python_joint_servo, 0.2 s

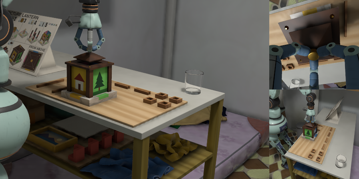R joints -2 14 114 -1 44 -43, 412 14 976, -1 -1 -100, 69 72 -1, 15, tips 0 -17 132, 13 7 132, -13 7 132. Torso joints 274. Base. Camera -636 -1018 1298, 76 58 -30, 62 -78 4
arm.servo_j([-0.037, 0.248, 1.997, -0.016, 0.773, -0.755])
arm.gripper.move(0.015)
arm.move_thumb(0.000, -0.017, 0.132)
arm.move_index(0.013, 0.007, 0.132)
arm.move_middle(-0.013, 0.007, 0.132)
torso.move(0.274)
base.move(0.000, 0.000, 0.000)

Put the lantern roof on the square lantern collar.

arm.servo_j([-0.038, 0.249, 1.997, -0.020, 0.769, -0.751])
arm.gripper.move(0.001)
arm.move_thumb(0.000, -0.009, 0.127)
arm.move_index(0.001, 0.001, 0.124)
arm.move_middle(-0.001, 0.000, 0.123)
